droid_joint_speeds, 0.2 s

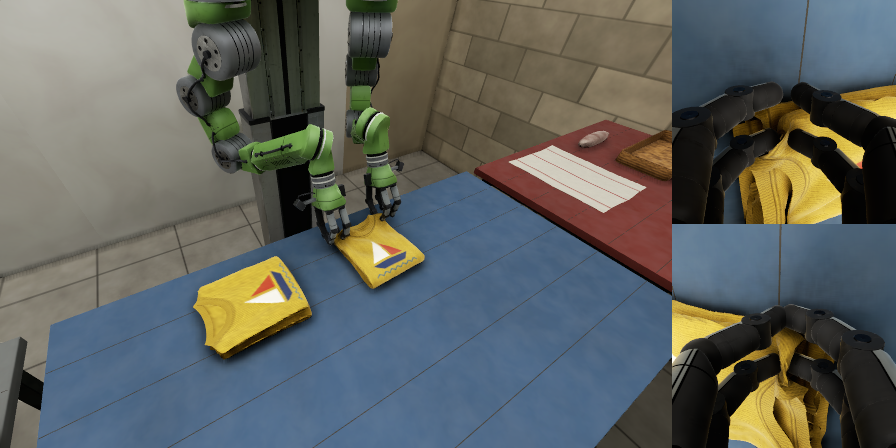R joints -30 -45 55 107 129 120 -17, 377 -77 37, 37 2 -93, -93 -5 -37, 0, tips 18 -4 147, 18 5 148, -18 8 145, -18 -8 145. L joints -29 -44 49 114 32 -124 -109, 368 97 41, 37 2 -93, 93 4 37, 5, tips 18 12 146, 18 -9 145, -18 -11 146, -18 11 146. Torso joints 655. Base. Camera 872 -390 612, -63 40 -67, 52 86 2

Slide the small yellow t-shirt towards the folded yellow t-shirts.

[0.00, 0.00, 0.00, 0.00, 0.00, 0.00, 0.00, 1.00, 0.000, 0.000, 0.000, 0.000, 0.000, 0.000, 0.000, 0.000, 0.000, 0.000, 0.000, 0.000, 0.00, 0.00, 0.00, 0.00, 0.00, 0.00, 0.00, 1.00, 0.000, -0.057, -0.022, 0.000, 0.064, -0.027, 0.000, 0.063, -0.029, 0.000, -0.062, -0.028, 0.000, 0.000, 0.000, 0.00]
